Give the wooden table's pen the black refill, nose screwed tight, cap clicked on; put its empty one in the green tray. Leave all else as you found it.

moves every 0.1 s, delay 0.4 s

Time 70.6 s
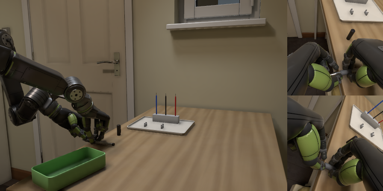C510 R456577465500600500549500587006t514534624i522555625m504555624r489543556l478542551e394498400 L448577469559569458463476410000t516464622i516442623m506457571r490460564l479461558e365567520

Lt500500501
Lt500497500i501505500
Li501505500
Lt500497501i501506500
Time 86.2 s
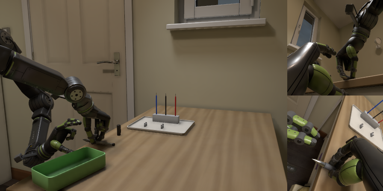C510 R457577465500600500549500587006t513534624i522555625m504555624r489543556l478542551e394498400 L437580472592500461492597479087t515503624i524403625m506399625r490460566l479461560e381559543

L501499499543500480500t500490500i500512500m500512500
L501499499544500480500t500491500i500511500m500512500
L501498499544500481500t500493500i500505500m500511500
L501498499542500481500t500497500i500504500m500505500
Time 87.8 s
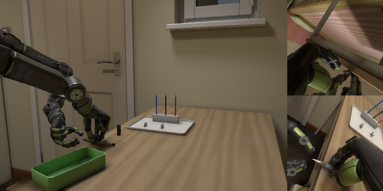C510 R457577465500600500549500587006t513534624i522554625m504554624r489543556l478542551e394498400 L440579473591499458533439572021t515471624i524435625m506434625r490460566l479461559e399524572

L501500498544499480500
L501500498544499480500e521503444
L500500498543498480500
L500499498543498480500
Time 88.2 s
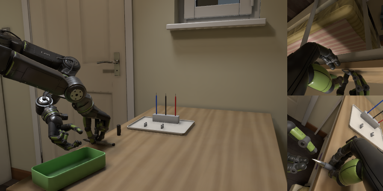C510 R457577465500600500549500587006t513534624i522554625m504554624r489543556l478542551e394498400 L440579473591499458516408535023t515472624i524434625m506434625r490460566l478461559e410519561

L500500498543498480500
L500500498536498483500
L500499498523499489500
L500499499514499493500
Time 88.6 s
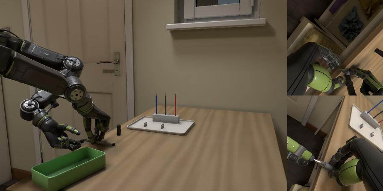C510 R457577465500600500549500587006t513534624i522555625m504554624r489543556l478542551e394497400 L440579472590500457486406470023t515472624i524434625m506434625r490460566l478461559e418519539

L500500499512499494500
L499501499512499494500
L499500499511500494500e494510495
L499500497511501495500e482532520
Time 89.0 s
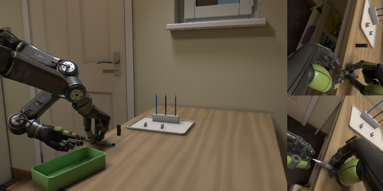C510 R457577465500600500549500587006t513534624i522555625m504554624r489543556l478542551e394498400 L440579472591501458467439428023t515472624i524434625m506434625r490460566l478461559e418523521

L501500500515499493500e466554540
L502499504521498489500e461552533
L501499504525499488500e468536517
L500499501522500489500e478521507
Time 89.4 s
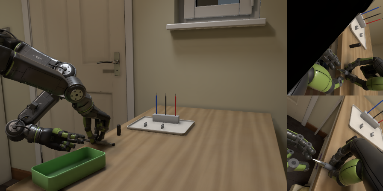C510 R457577465500600500549500587006t513534624i522555625m504555624r489543556l478542551e394497400 L440579471591500458462456418023t515472624i524434625m506434625r490460566l478461559e417526517

L500500500512500493500
L500500500504500498500
hold
hold
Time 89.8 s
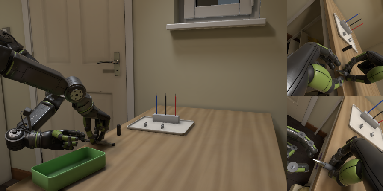C510 R457577465500600500549500587006t513534624i522555625m504554624r489543556l478542551e394498400 L441579471591501459459488410023t515472624i524434625m506434625r490460566l478461559e403545529

L501500500496500501500t500499500i500501500
L503501500492501503500t500494499i500503499m500502499r500500499l501500499
L506502500487501506500t500498500i500501500m500501500r500500501l501500500
L508502500484500507500t500494499i500503499m500503499r500500499l500500499
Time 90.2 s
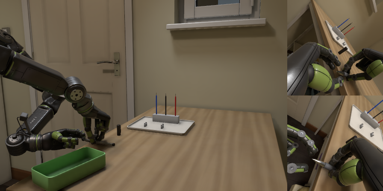C510 R457577465500600500549500587006t513534624i522555625m504554624r489543556l478542551e394498400 L441580472591501459459500409023t515472624i524434625m506434625r490460566l478461559e400548529

L509501498488500506500t500499500i500501500m500500501r500500501l500500501
L509500497493500503500t500493498i499504499m500503499r500500498l500500499
L509499497t499500500i500500501m500500501r500500501l500500501
L508500496t500495499i500502500m500503499r500500498l500500498
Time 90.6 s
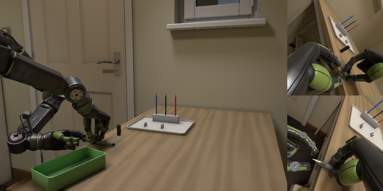C510 R457577465500600500549500587006t513534624i522555625m504554624r489543556l478542551e394498400 L443580472591500458459484410019t515469624i524436625m506435625r490460566l479461559e400548532

Lt500505502i501498501m500499501r500500501l500500501
Li500499500
L500499500500500501500
hold
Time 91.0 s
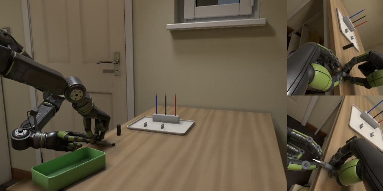C510 R457577465500600500549500587006t513534624i522555625m504554624r489543556l478542551e394498400 L446581471591500459460474412012t515464623i523438625m506437624r490460565l479461559e400547532

Lt500501500
hold
hold
hold
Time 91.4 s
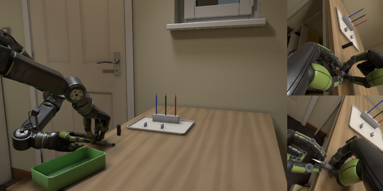C510 R457577465500600500549500587006t513534624i522555625m504554624r489543556l478542551e394498400 L447581470591500459460474412017t515469625i524437625m506436625r490460566l478461560e401547531

L499500500
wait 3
Lt500494500i500504500m500505500
hold
Li500505500m500505500
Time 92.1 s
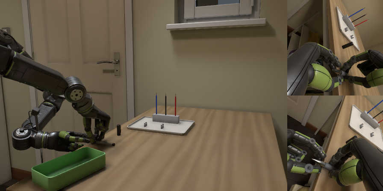C510 R457577465500600500549500587006t513534624i522555625m504554624r489543556l478542551e394498400 L447581470591500459460474412018t515469625i523437625m506436625r490460566l478461560e401547531

Lt500495500i500505500m500505500
Lt500495500i500505500m500505500
Lt500495500i500505500m500506500
Lt500500499i500505500m500500499
Lt500494498i500502499m500503498l500500499
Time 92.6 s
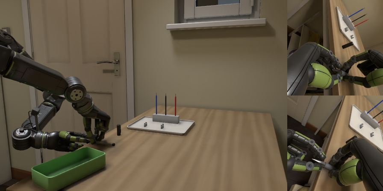C510 R457577465500600500549500587006t513534624i522555625m504554624r489543556l478542551e394498400 L447581470591500459460474412007t515464625i524441625m506442626r490460566l478461560e401547531

Lt501489496i499503498m500504497r500500497l501500497
Lt501491497i499501498m500504498
Lt501493498i499501499m500503499r500500497
Li499502499r500500497l500500498
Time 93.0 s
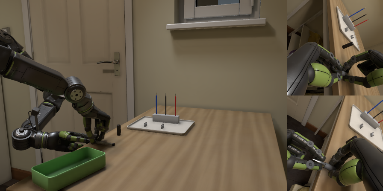C510 R457577465500600500549500587006t513534624i522555625m504554624r489543556l478542551e394498400 L447581470591500459460474412004t515463625i524446626m506444626r490460566l478461560e401547531

hold
L500499500t500494498r500499498l500499498
hold
L500499500491500504500
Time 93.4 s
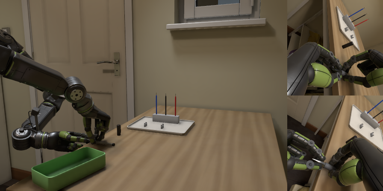C510 R457577465500600500549500587006t513534624i522555625m504554624r489543556l478542551e394498400 L447581470591500458460474412002t515461624i524444625m506444625r490460563l479461557e401547531

L501499500474501512500
L501499501462501517500t501493498m500504498r499499499l500500499
L501499501459500519500
L501499501459500519500t501492498m500505498r500499498l500499499
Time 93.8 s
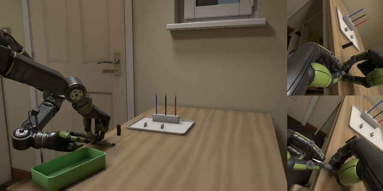C510 R457577465500600500549500587006t513534624i522555625m504554624r489543556l478542551e394498400 L447581470591500459460472413002t515461624i524444625m506444626r490459560l479460555e401547531

L501499501458501519500r500499498l500499499
L501500501458501518500
L501500501458501518500l500500499
L501500500459501519500r500500499
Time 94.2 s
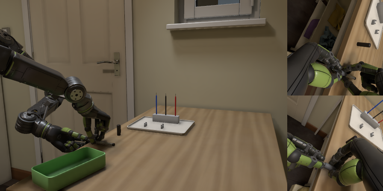C510 R457577465500600500549500587006t513534624i522555625m504554624r489543556l478542551e394498400 L447580470591501459475422443002t515461624i523445625m506444626r490459560l478460554e399547541

L501500500459501519500
L501500500467501514500
L501500500484501507500
Lt501493498
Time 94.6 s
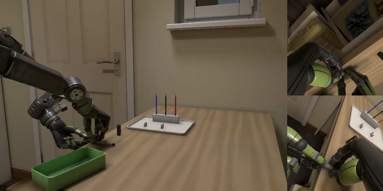C510 R457577465500600500549500587006t513534624i522555625m504554624r489543556l478542551e394498400 L447580470591500459501400502002t515461625i524445625m507444626r490458558l478459553e394544557

Lt501494499m499505498r500500501
Lt501494498l501500501
L501500499491500504500t501493498
L501500499473500512500t501492497m500505497
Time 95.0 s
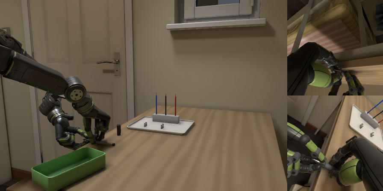C510 R457577465500600500549500587006t513534624i522555625m504554624r489543556l478542551e394498400 L447580470591500458518410539002t515461625i524445625m507444626r490458557l478459552e389541566

L500501500460501518500
L500501500457501519500r500500499l500500499
L500501500456500520500
L500501500456500520500
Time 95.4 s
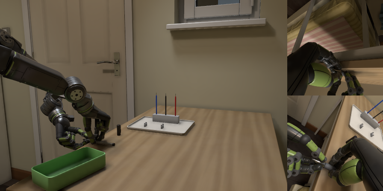C510 R457577465500600500549500587006t513534624i522555625m504555624r489543556l478542551e394498400 L447580470591500458525420555001t515461625i524445625m506445625r490458559l479459553e386541569

L500501500456500519500
L500501499456500519500e484521477
L500501498456500519500
L500501498456500520500
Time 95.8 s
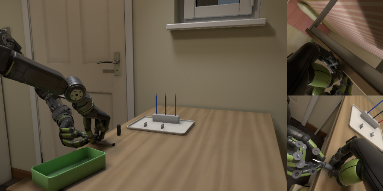C510 R457577465500600500549500587006t513534624i522555625m504555624r489543556l478542551e394498400 L447580470591501458542481589002t515461624i524444625m506444625r490458558l478459552e371550568

L499500498466500515500
L500500498484499507500
Lt500494498m500504498
Li500502500m500504499l500500501
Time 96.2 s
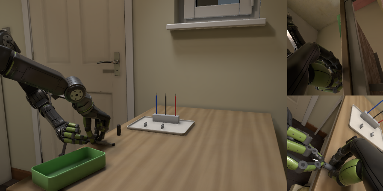C510 R457577465500600500549500587006t513534624i522555625m504554624r489543556l478542551e394498400 L447581470591500458538544582002t515461624i524444625m506444625r490458558l478459552e367557561

Lr500500501
hold
Lt499494498r500500501
hold
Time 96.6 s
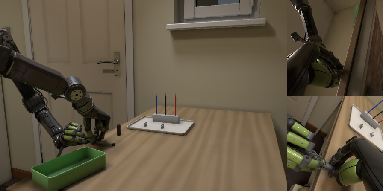C510 R457577465500600500549500587006t513534624i522555625m504554624r489543556l478542551e394498400 L447581470591500458532564570002t515461624i524444625m506444625r490458558l478459553e365561554

L500499498
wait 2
L501500499t501492498
L501500499497500501500t501491498m499504498
L500499498481500508500r500500499
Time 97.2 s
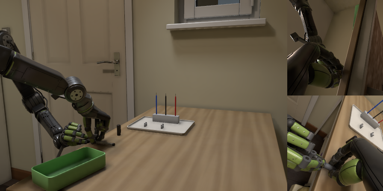C510 R457577465500600500549500587006t513534624i522554625m504555624r489543556l478542551e394498400 L447581470591500458532564570002t514462624i524445625m506444626r490458559l478459553e365561554

L500499498465501516500i499502499l501500499
L500499497457501519500t502491497m500504498
L500498497455500520500t501491497i499503499
L500498498456499520500
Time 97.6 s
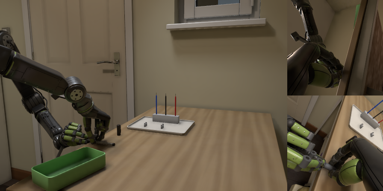C510 R457577465500600500549500587006t513534624i522554625m504555624r489543556l478542551e394498400 L447581470591500458531568566002t514461625i524445625m506445625r490458559l478459553e365561553

L500498498456499520500
L500498498455500520500e486506470
L500498498455500520500
L500497498455500520500
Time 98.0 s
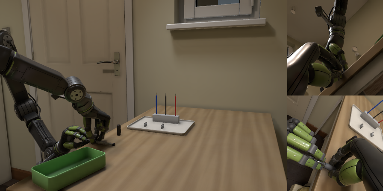C510 R457577465500600500549500587006t513534624i522554625m504555624r489543556l478542551e394497400 L447581469591500458505599511001t514462625i524446625m506445625r490458558l479459552e361566539

L500497498458499519500
L500498499474499512500
hold
Lt503492497i500501499
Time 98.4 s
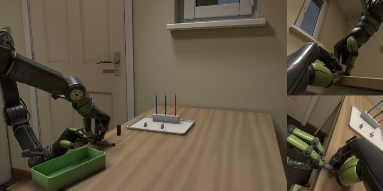C510 R457577465500600500549500587006t513534624i522555625m504555624r489543556l478542551e394498400 L447580469591500458476582448001t513461625i523446625m506444625r490458558l479459552e355569526

L501499499499500500500
hold
hold
L500498500482500508500e494500497
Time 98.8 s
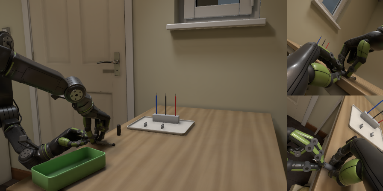C510 R457577465500600500549500587006t513534624i522555625m504555624r489543556l478542551e394498400 L447580469591500459466558426001t513461625i523446625m506444626r490458558l479459552e348569520

L500497500463500516500e491500497
L500497500457500519500e492500499
L501497500456501519500e497500505
L501497500456501519500e507500514
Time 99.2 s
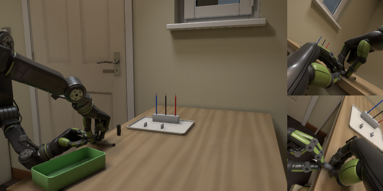C510 R457577465500600500549500587006t513534624i522555625m504554624r489543556l478542551e394498400 L447580469591500459463547420001t514461624i524446624m506444625r490458558l479459552e347569519

L501497500457500519500e519500523
L501497500456501520500e527498529
L501498500456501520500e519497525
L501498500457501520500t503494499m500507497
